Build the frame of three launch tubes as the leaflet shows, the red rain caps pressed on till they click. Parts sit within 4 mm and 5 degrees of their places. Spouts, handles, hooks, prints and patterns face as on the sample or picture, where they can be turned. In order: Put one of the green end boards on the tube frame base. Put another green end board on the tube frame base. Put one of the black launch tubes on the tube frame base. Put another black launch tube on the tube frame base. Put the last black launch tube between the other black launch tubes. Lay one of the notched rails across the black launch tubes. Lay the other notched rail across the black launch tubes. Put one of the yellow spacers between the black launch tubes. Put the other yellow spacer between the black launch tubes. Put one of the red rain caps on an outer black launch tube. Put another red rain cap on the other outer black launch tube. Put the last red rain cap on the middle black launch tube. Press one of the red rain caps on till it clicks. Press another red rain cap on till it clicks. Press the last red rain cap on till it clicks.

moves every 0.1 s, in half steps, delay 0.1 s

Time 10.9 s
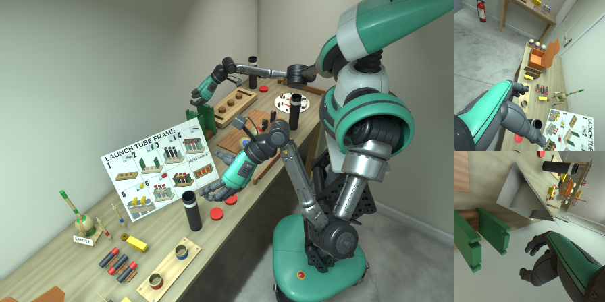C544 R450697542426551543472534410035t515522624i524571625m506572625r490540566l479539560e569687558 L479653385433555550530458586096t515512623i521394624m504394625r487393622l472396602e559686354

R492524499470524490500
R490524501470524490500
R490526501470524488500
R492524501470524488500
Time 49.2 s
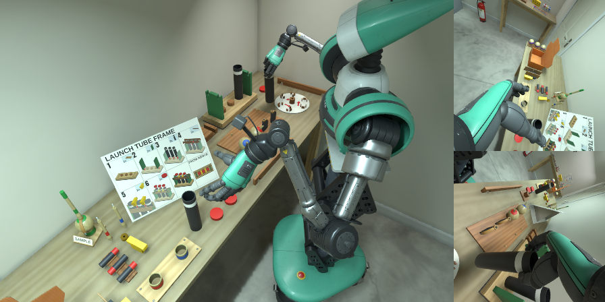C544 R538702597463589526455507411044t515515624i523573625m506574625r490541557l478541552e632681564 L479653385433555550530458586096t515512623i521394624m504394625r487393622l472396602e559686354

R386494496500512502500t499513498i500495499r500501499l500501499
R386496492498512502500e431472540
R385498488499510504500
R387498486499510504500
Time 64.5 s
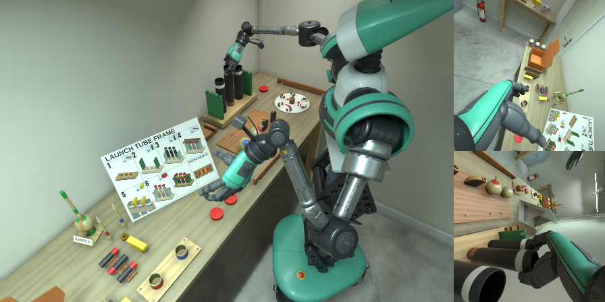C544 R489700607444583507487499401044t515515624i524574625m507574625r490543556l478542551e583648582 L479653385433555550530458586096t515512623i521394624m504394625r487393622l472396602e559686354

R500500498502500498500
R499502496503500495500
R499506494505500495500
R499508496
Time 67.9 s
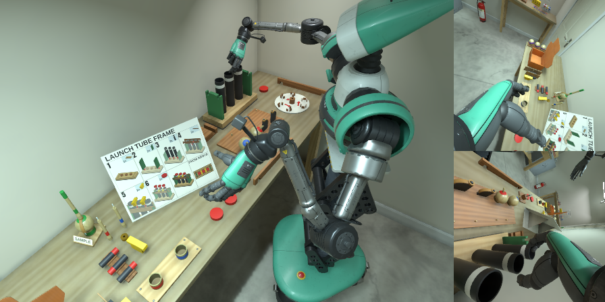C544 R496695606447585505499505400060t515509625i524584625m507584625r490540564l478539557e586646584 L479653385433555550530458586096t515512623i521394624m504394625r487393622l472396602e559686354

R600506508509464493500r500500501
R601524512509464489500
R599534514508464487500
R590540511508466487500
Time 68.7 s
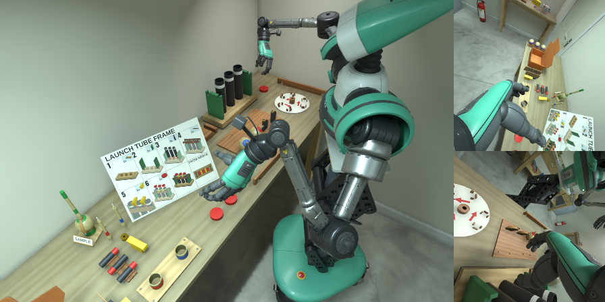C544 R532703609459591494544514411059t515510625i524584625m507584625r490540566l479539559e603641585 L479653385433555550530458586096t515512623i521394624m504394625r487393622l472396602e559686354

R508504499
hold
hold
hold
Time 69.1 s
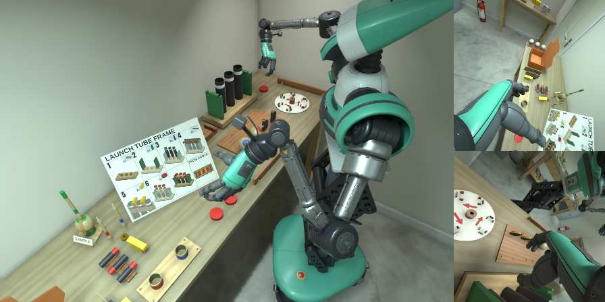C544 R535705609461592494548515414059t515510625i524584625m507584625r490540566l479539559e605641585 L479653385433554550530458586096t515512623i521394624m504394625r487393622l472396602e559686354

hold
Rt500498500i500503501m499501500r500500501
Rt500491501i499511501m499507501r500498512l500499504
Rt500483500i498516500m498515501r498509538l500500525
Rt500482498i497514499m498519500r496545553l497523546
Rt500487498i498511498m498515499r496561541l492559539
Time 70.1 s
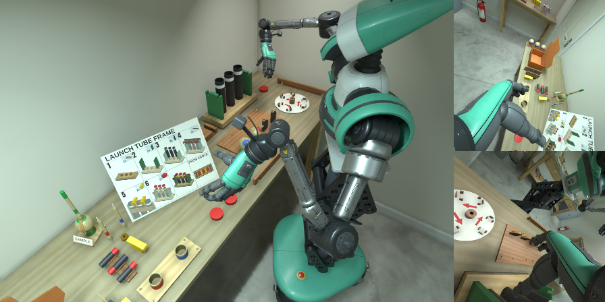C544 R535705609461592494548515414096t515488623i521605624m504606625r487600623l471599605e604641585 L479653385433555550530458586096t515512623i521394624m504394625r487393622l472396602e559686354

hold
R502502502500498500500t500509502i500496501m500496500r500497499l500496502
R507506505502492498500t500512502i500491501m500491500r500490500l500491504
R516512510504486497500t500512501i500489501m500488500r500489500l500489505
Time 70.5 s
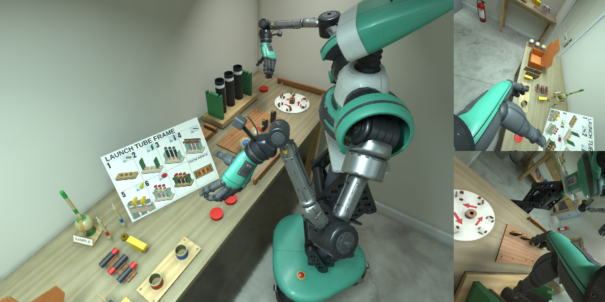C544 R535705609461592494549515414096t515489624i521604625m504605625r487606622l472601604e604641585 L479653385433555550530458586096t515512623i521394624m504394625r487393622l472396602e559686354

R522518515506478497500t500511500i500492499m500488500r500488500l500489503
R531526520507472495500t500510500i500492499m500488500r500489500l500488501
R536532523509466495500t500510500i500490500m500488500r500489500l500489500
R538536525509462495500t500511500i500488500m500488500r500488500l500491499
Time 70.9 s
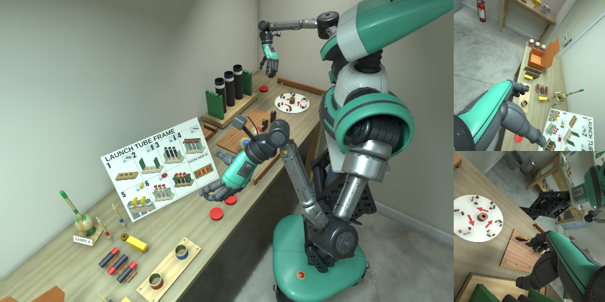C544 R540709612464593491561516422070t515505625i521590625m504590625r487591622l473584610e603642585 L479653385433554550530458586096t515512623i521394624m504394625r487393622l472396602e559686354

R538536525509462495500t500510500i500488500m500488500r500488500l500490500
R540534527509462493500t500509500i500489500m500488500r500488500l500496500
R540534527509462493500t500509500i500488500m500489500r500489500l500496500
R540534527509464493500t500509500i500495500m500494500r500495500
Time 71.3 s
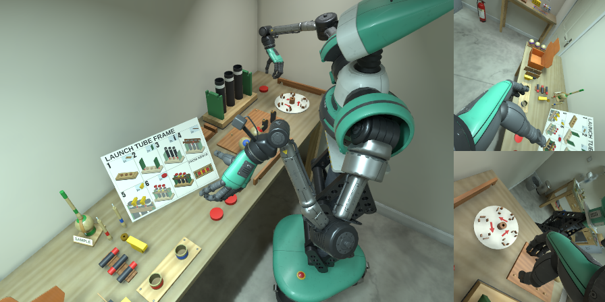C544 R548717617471595489580518443043t515517625i521576626m504574626r487575622l473572609e602643585 L479653385433555550530458586096t515512623i521394624m504394625r487393622l472396602e559686354

R540534527509464493500t500504500i500495500m500496500r500496500
R542532526507462495500m500499500
R542532526507462495500t500501500i500498500
R542530528507462495500t500502500
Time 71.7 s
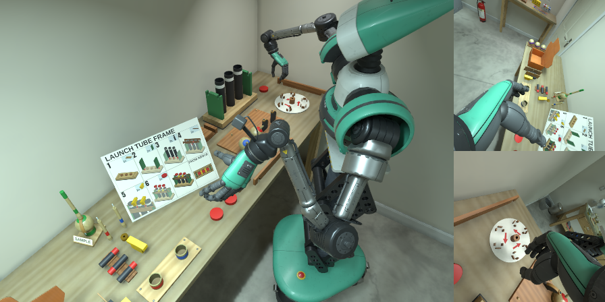C544 R557724623478597487593517467028t515524625i521568626m504568626r487568622l473570609e602644585 L479653385433555550530458586096t515512623i521394624m504394625r487393622l472396602e559686354

R542530528507462493500
R544528526507462495500
R544526526507462495500
R546524526507464495500
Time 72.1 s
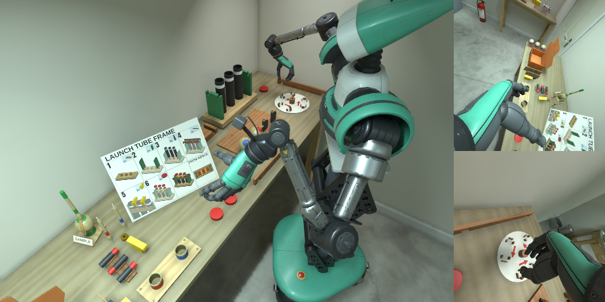C544 R566730628486598487599514495026t515526625i521567626m504568626r487568622l473570609e604643585 L479653385433555550530458586096t515512623i521394624m504394625r487393622l472396602e559686354

R548526524505464495500
R550524523505462495500
R550522523505462495500
R550520523506462497500e528486498
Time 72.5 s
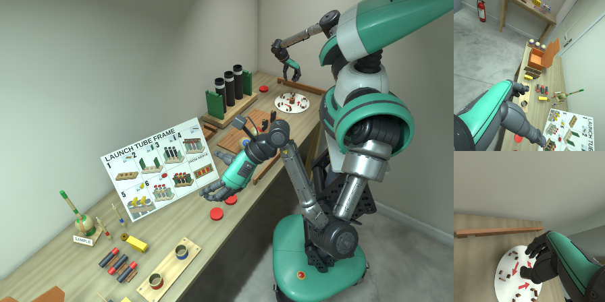C544 R577736634493599488596509526026t515526625i521567626m504568626r487568622l473570609e610640585 L479653385433554550530458586096t515512623i521394624m504394625r487393622l472396602e559686354

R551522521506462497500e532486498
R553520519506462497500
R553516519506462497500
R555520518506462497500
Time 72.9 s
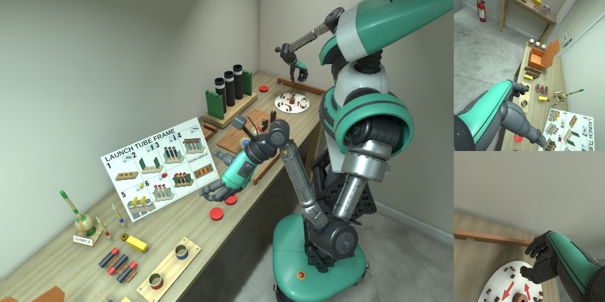C544 R587740638498600491587507548026t515526625i521567626m504568626r487568622l473570609e614638584 L479653385433554550530458586096t515512623i521394624m504394625r487393622l472396602e559686354

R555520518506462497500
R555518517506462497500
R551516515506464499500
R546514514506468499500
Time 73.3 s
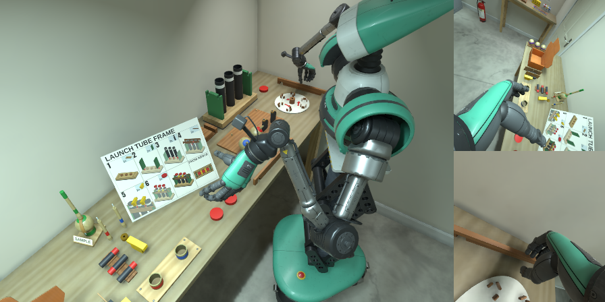C544 R598745642502600494571503570026t515526625i521567626m504568626r487568622l473570609e618634583 L479653385433554550530458586096t515512623i521394624m504394625r487393622l472396602e559686354

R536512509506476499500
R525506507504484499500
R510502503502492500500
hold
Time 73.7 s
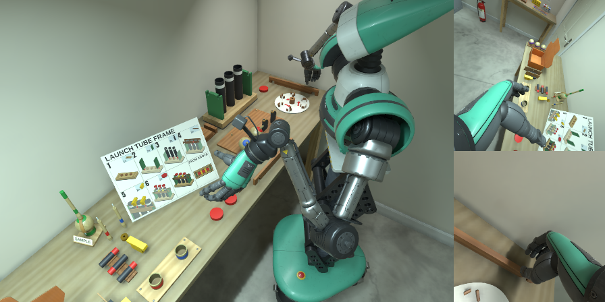C544 R606747644503600498557500582026t515526625i521567626m504568626r487568622l473570609e621631582 L479653385433554550530458586096t515512623i521394624m504394625r487393622l472396602e559686354

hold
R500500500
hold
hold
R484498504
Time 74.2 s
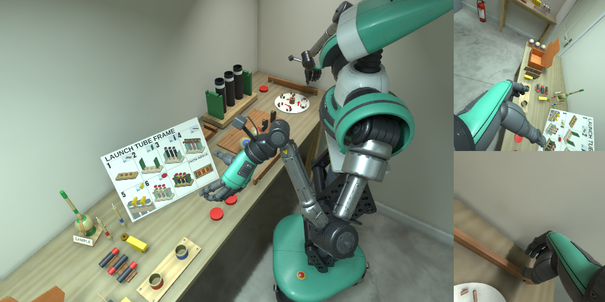C544 R606747644503600499556499583026t515526625i521567626m504568626r487568622l473570609e621631582 L479653385433554550530458586096t515512623i521394624m504394625r487393622l472396602e559686354

R465498511498500500500
R446500518
R439502523
R442506520
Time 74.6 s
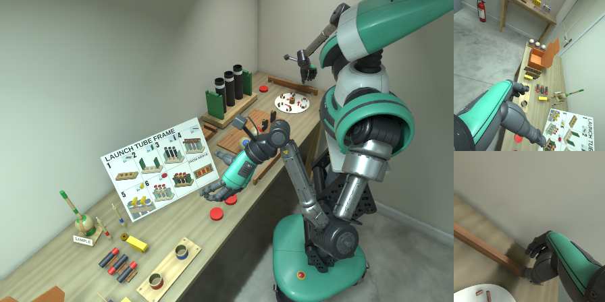C544 R599747647503600498556500583026t515526625i521567626m504568626r487568622l473570609e618634583 L479653385433554550530458586096t515512623i521394624m504394625r487393622l472396602e559686354

R456506516
R475504510500500500500
R492500503
hold
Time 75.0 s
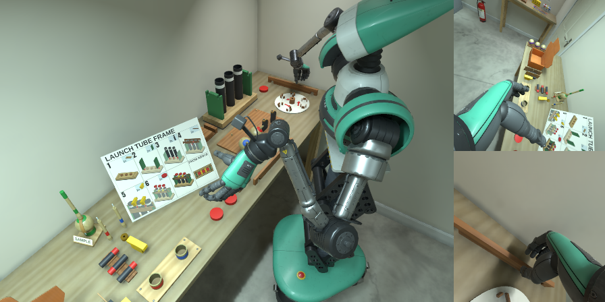C544 R591748650504600497556500583026t515526625i521567626m504568626r487568622l473570609e613638584 L479653385433555550530458586096t515512623i521394624m504394625r487393622l472396602e559686354

hold
hold
hold
R500506500
R502512500
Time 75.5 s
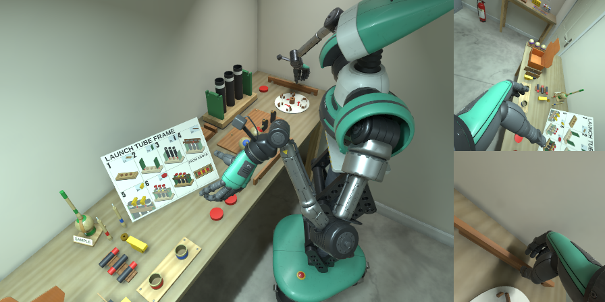C544 R591748650504600497556500583026t515526625i521567626m504568626r487568622l473570609e613638584 L479653385433555550530458586096t515512623i521394624m504394625r487393622l472396602e559686354

R502520500
R502526500
R500530500
R500526500t500504500i500496500m500497500r500497500l500497500
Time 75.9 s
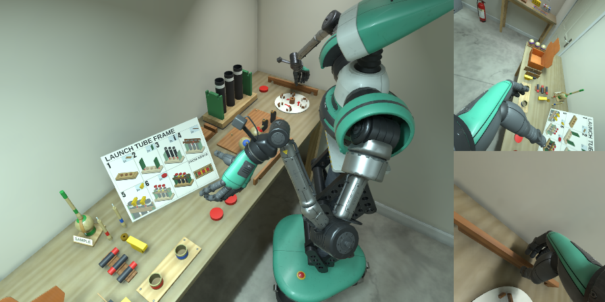C544 R591753650503600497556500583026t515526625i521567626m504568626r487568622l473570609e611641585 L479653385433554550530458586096t515512623i521394624m504394625r487393622l472396602e559686354

R500522500t500507500i500494500m500494500r500494500l500495500
R500516500i500494500l500495500
Rt500506500i500494500m500494500r500494500l500495500
Rt500506500i500494500m500494500r500494500l500495500
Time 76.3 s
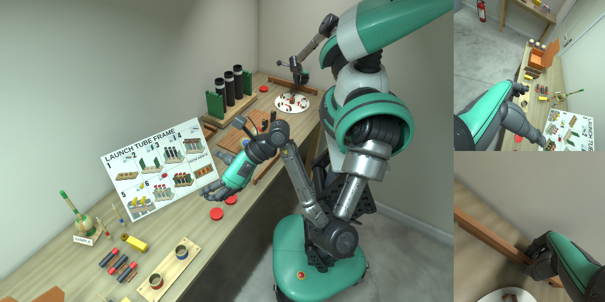C544 R591757650503600497556500583015t515532625i521561626m504562626r487562622l472565609e608644585 L479653385433555550530458586096t515512623i521394624m504394625r487393622l472396602e559686354

Rt500506500i500494500m500494500r500494500l500495500
Rt499501499i500498499m500494499r500494500l500495500
Rt500508497i500496498m500499499r500498499l500492500
Rt501517494i500494497m500498498r500498499
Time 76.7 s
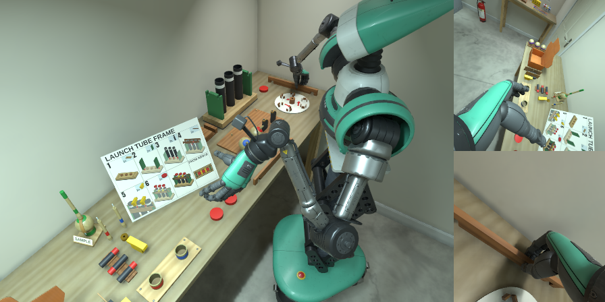C544 R591757650504600497556500583009t515532626i521557626m504556626r487556622l472559609e608644585 L479653385433554550530458586096t515512623i521394624m504394625r487393622l472396602e559686354

Rt502525491i499490497m500497498r500498499
Ri499489496m500495497
R500492500i499488496r501497499
R500486500t501521492i500487495
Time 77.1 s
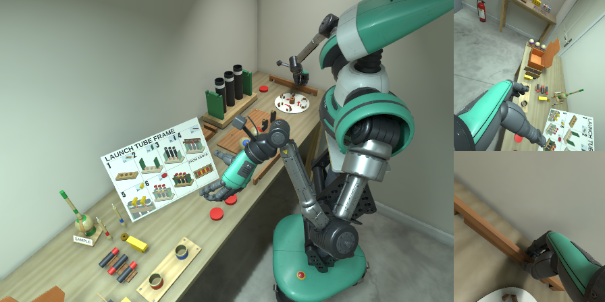C544 R591757650504600497556500583007t516536625i521558626m503557625r487557622l472553609e608644585 L479653385433555550530458586096t515512623i521394624m504394625r487393622l472396602e559686354

R502478500m501495498r501497499
R502474500
R500476500
R498480500
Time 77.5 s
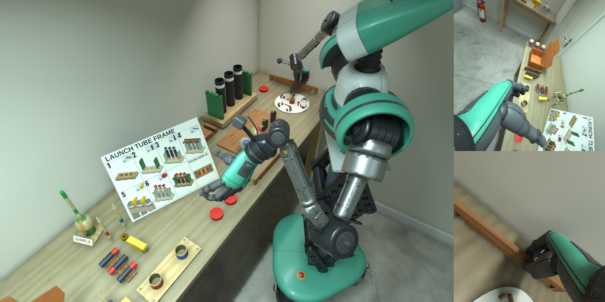C544 R591753650504600497556500583007t516536625i522558626m504557625r488556622l472553609e610642585 L479653385433555550530458586096t515512623i521394624m504394625r487393622l472396602e559686354

R498488498
hold
hold
hold
R486486502500498502500
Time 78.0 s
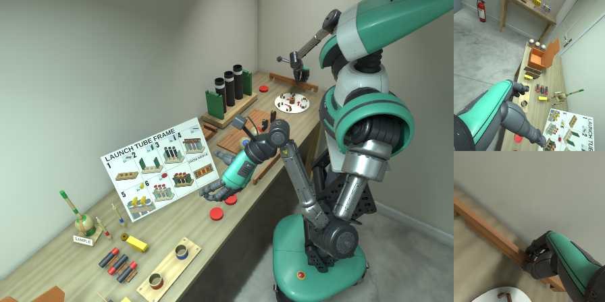C544 R591751650504600497556500583007t516536625i522558626m504557625r488556622l472553609e612640585 L479653385433555550530458586096t515512623i521394624m504394625r487393622l472396602e559686354

R470472502500494500500
R450452503498488500500
R434440503498484500500
R422428505498480500500i498487495l501499500e514494500
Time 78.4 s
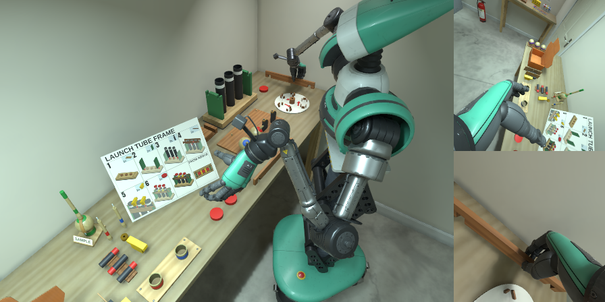C544 R582742651504600497550501587007t516536625i522558626m504557625r488556622l472553609e613637584 L479653385433555550530458586096t515512623i521394624m504394625r487393622l472396602e559686354

R417424502496478499500e510498499
R417420502496476501500
R421418499496472501500
R424414493496470501500
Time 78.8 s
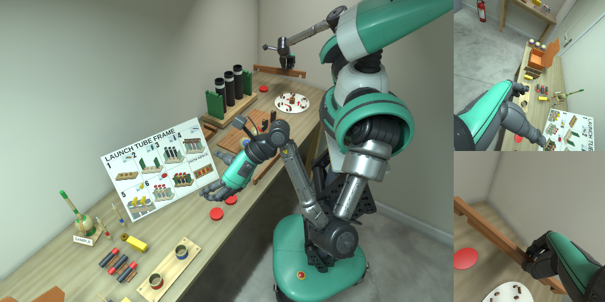C544 R567728651505600495536503593007t516536625i520558626m504557625r488555622l473553609e615637584 L479653385433555550530458586096t515512623i521394624m504394625r487393622l472396602e559686354

R429412484496470503500
R436410475498468502500
R443410466498466502500
R449410455496464503500
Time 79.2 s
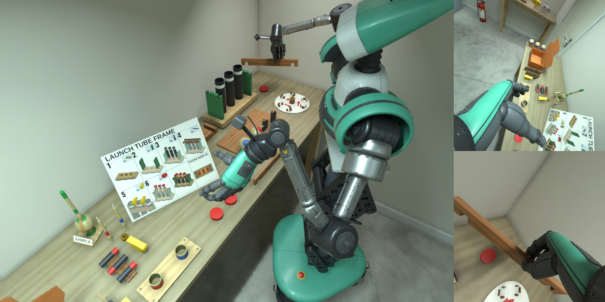C544 R552707646506600495512504599007t516536625i520558626m504557625r488555622l473552609e618633583 L479653385433555550530458586096t515512623i521394624m504394625r487393622l472396602e559686354

R456412448497464505500
R464416443497464505500t500521492m500496499l499500500
R470424444496466503500e529490490
R479440452498472502500e521498493
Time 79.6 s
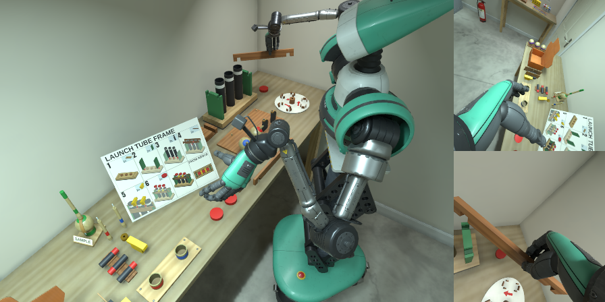C544 R545692636505600495489506599007t516536625i520558626m504557625r488555622l473552609e623630582 L479653385433555550530458586096t515512623i521394624m504394625r487393622l472396602e559686354

R485458466498480502500e517498494
R494480483
R497494494498496500500
hold
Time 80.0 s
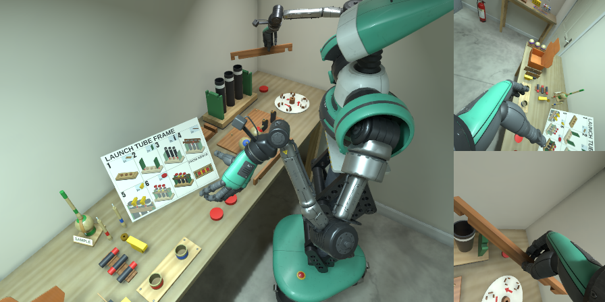C544 R542685630505600495477506597007t516536625i520558626m504557626r488555622l472553609e626629580 L479653385433555550530458586096t515512623i521394624m504394625r487393622l472396602e559686354

hold
hold
hold
B499499503
B495495513
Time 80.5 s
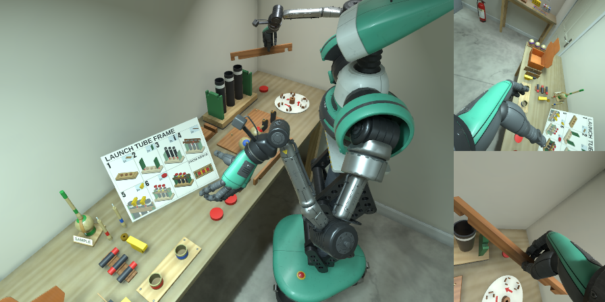C544 R542685630505600494477507597007t516536625i520558626m504557626r488555622l472553609e626629580 L479653385433555550530458586096t515512623i521394624m504394625r487393622l472396602e559686354

B488488528
B482481543
B477476556
B474472565
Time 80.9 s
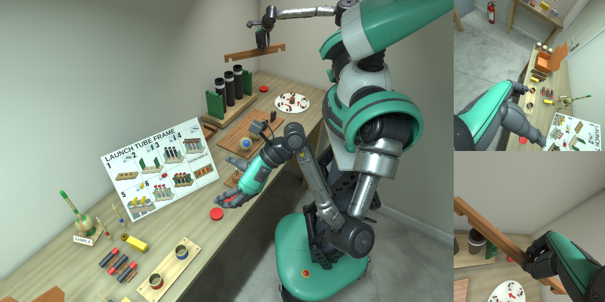C544 R531684629506600495468507594007t516536625i520558626m504557626r488555622l472553609e622629586 L491654378429555544522458588096t515512623i521394624m504394625r487393622l472396602e571686355

B471468572
B470466575
B471467576
Rt499521492 B472469573
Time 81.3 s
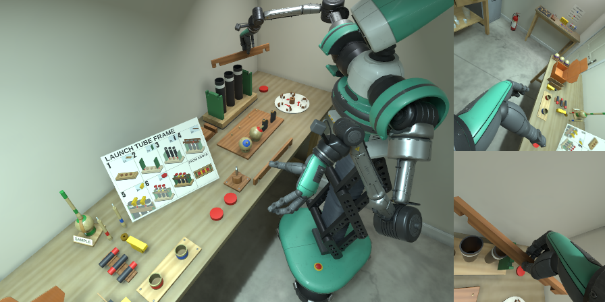C544 R511685624506600496449507586007t516536625i520558626m504557626r488555622l472553609e608629600 L524653371421554528504458591096t515512623i521394624m504394625r487393622l472396602e604686363

B474471567
B477475557
B482481545
B488487531
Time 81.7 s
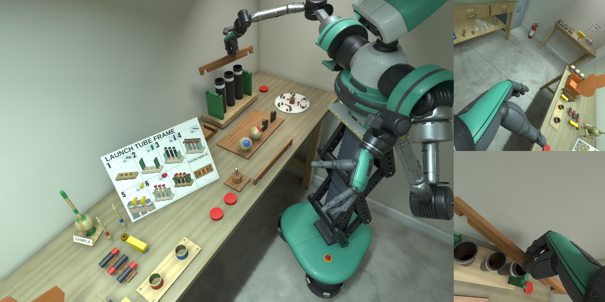C544 R493685617507600497434507575007t516536625i520558626m504557626r488555622l472553609e592629610 L552653370417554513487459590096t515512623i521394624m504394625r487393622l472396602e633686377

B494494516
hold
hold
hold
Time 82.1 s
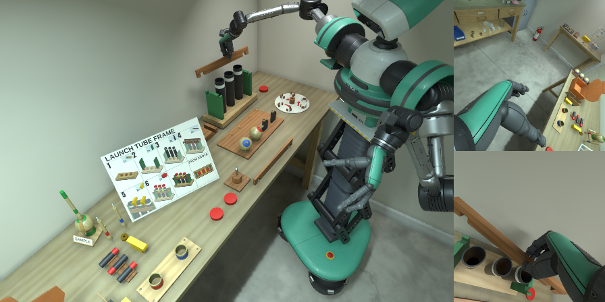C544 R489685614507600497431507572007t516536625i520558626m504557626r488555622l472553609e587629612 L557653370417554510483458589096t515512623i521394624m504394625r487393622l472396602e642686383

hold
hold
hold
hold
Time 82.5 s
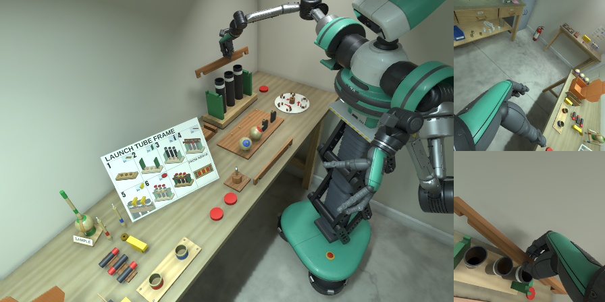C544 R489685614507600497431507572007t516536625i520558626m504557626r488555622l472553609e587629612 L558653370417554510483458589096t515512623i521394624m504394625r487393622l472396602e642686382

hold
hold
hold
R497508508502494502500
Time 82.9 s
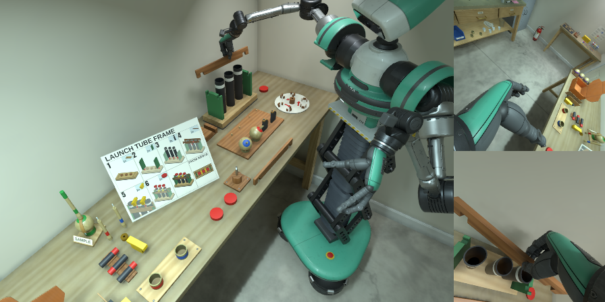C544 R489685613507600498431507572007t516536625i520558626m504557626r488555622l472553609e587629612 L557653369417555510483458589096t515512623i521394624m504394625r487393622l472396602e642686382

R495520519505488505500
R492538527505482509500
R490552528506478511500
R491564521504474512500
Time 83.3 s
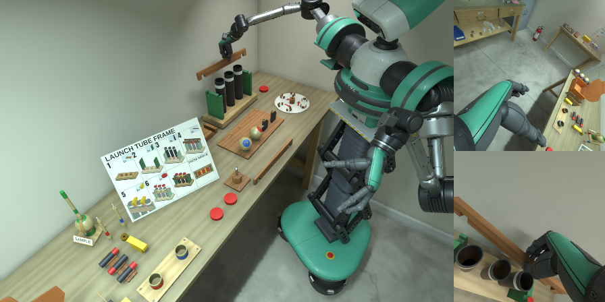C544 R487690617503600501424502565007t516536625i520558626m504557626r488555622l472553609e588629612 L557653370417555510483458589096t515512623i521394624m504394625r487393622l472396602e642686382

R494570515504474512500
R499562506501478510500
R502546500499486508500
R502524498499492504500
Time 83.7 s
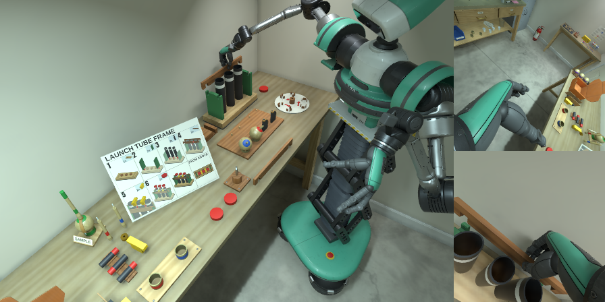C544 R486704620496600503415495552007t516536625i520558626m504557626r488555622l472553609e590629613 L557653370417555510483458589096t515512623i521394624m504394625r487393622l472396602e642686382

hold
Rt498520492i500487495r500498499l501500499
hold
hold
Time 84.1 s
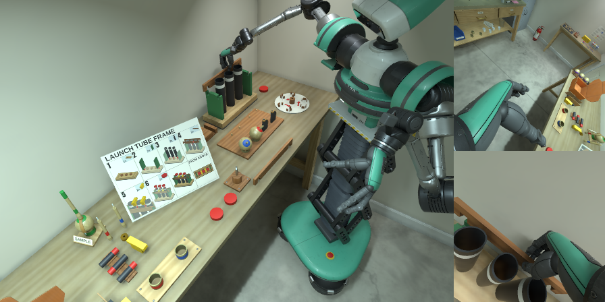C544 R486706620495600502414494550007t515536625i521558626m504557626r488555622l473553609e590629613 L557653370417555510483458589096t515512623i521394624m504394625r487393622l472396602e642686382

hold
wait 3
R502500498502502500500
R506502497502504500500t499520492r500498499l499501500
R505506495502504500500
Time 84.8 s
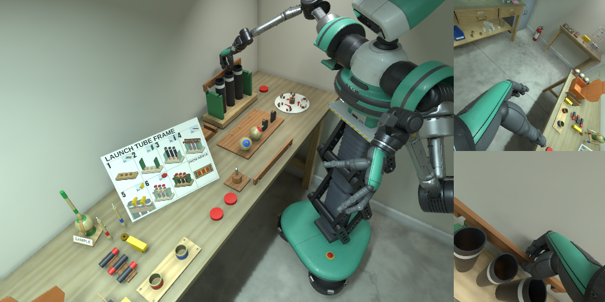C544 R486706620495600503414494551007t515536625i521558626m504557626r488556622l473553608e590629613 L557653370417555510483458589096t515512623i521394624m504394625r487393622l472396602e642686382

R506508497502504500500
R504514497
R502518500
R502522500e494512501
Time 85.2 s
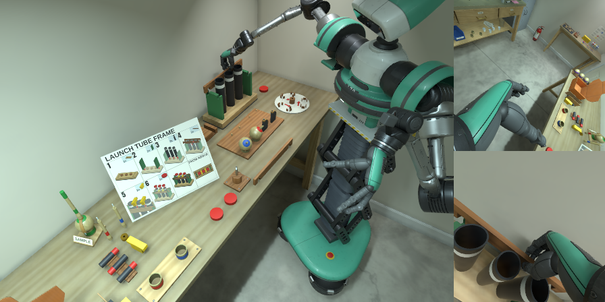C544 R487708619495600504415494553007t515536625i521558626m504557626r487556622l472554608e589629613 L557653370417555510483458589096t515512623i521394624m504394625r487393622l472396602e642686382

R502524500
R500522500500500500500
R500520502
R500518500
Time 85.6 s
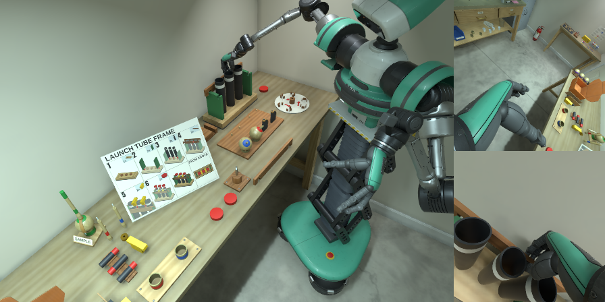C544 R487713619495600504415494553007t515536625i521558626m504557626r487556622l472554608e588631613 L557653370417555510483458589096t515512623i521394624m504394625r487393622l472396602e642686382

R502518500
R500514500
R500510500498500500500
hold
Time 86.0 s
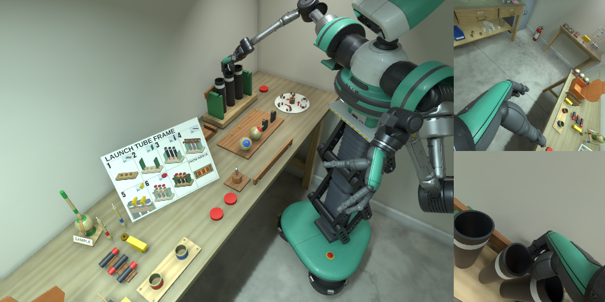C544 R487716619495600504415494552007t515536625i521558626m504557626r487556622l472554608e586631612 L557653370417555510483458589096t515512623i521394624m504394625r487393622l472396602e642686382

hold
hold
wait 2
R502504500500500502500
R502508500498500502500
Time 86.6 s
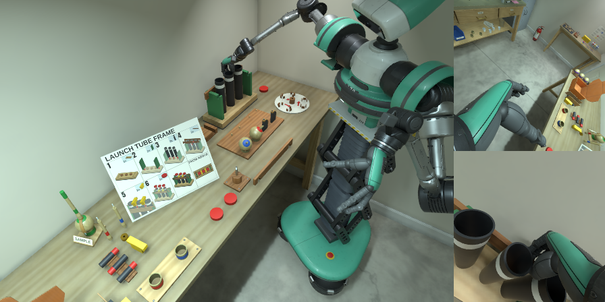C544 R487717619495600504415494552007t515536625i521558626m504557626r487556622l472554608e586631612 L557653370417555510483458589096t515512623i521394624m504394625r487393622l472396602e642686382

R502508500498500502500
R500508500t500515495i499490496m500497498r500499499
R500506500498500502500t500505499i500497499m500499500r500499500
R500504500t500499500i500501500m500501500r500501500
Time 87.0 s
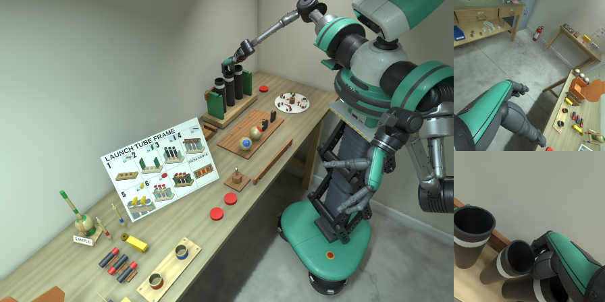C544 R487719619494600503415493553007t515536625i521558626m504557626r487556621l472554608e586632612 L557653370417555510483458589096t515512623i521394624m504394625r487393622l472396602e642686382

Rt500499500i500501500m500501500r500501500l500502500
R500500500t500499500i500502500m500502500r500502500l500503500
R500492500t500498500i500502500m500503500r500503500l500503500
R500478500t500495500i500505500m500506500r500507500l500507500
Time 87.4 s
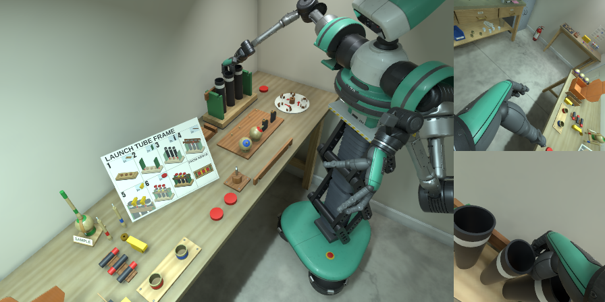C544 R487719619493600502415493553011t515533625i521560626m504559626r487557622l472556608e586632612 L558653369417554510483458589096t515512623i521394624m504394625r487393622l472396602e642686382

R500462500t500494500i500505500m500506500r500508500l499509501
R500450500t500496500l500509501
R502444498500502500500l500506500
R500440498500504500500e518492501
